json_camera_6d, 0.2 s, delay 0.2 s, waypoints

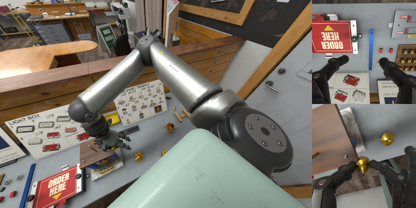R -221 224 547, 0 67 75, 98 -14 13, 21, tips 0 -22 144, 23 78 145, 0 17 146, -23 78 145. L -676 376 366, 0 66 75, -94 26 -22, 55, tips 0 37 145, 23 -102 129, 0 -36 147, -23 -103 129. Base. Camera 787, 0 -66 -75
{"right": {"position": [-0.221, 0.224, 0.547], "rotation": [-0.190, -0.734, 0.653, 0.982, -0.139, 0.129], "gripper": 0.021, "thumb": [0.000, -0.022, 0.144], "index": [0.023, 0.078, 0.145], "middle": [0.000, 0.017, 0.146], "ring": [-0.023, 0.078, 0.145]}, "left": {"position": [-0.676, 0.376, 0.366], "rotation": [0.340, 0.704, -0.624, -0.940, 0.256, -0.225], "gripper": 0.055, "thumb": [0.000, 0.037, 0.145], "index": [0.023, -0.102, 0.129], "middle": [0.000, -0.036, 0.147], "ring": [-0.023, -0.103, 0.129]}, "base": [0.000, 0.000, 0.000]}

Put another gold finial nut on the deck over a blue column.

{"right": {"position": [-0.264, 0.240, 0.507], "rotation": [-0.211, -0.732, 0.647, 0.978, -0.154, 0.144], "gripper": 0.007, "thumb": [0.000, -0.012, 0.142], "index": [0.023, 0.079, 0.144], "middle": [0.000, 0.003, 0.141], "ring": [-0.023, 0.079, 0.145]}, "left": {"position": [-0.676, 0.375, 0.366], "rotation": [0.340, 0.704, -0.623, -0.940, 0.255, -0.225], "gripper": 0.056, "thumb": [0.000, 0.038, 0.145], "index": [0.023, -0.101, 0.130], "middle": [0.000, -0.036, 0.147], "ring": [-0.023, -0.102, 0.129]}, "base": [0.000, 0.000, 0.000]}
